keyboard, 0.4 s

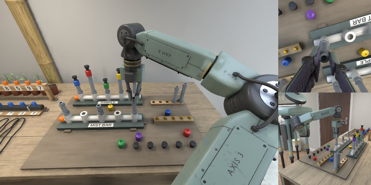R -24 309 401, 0 100 0, -97 0 26, 18. Base. Head 0 35. Camera 488, 0 58 81, 100 0 0

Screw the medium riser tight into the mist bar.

> w1 e47 x9
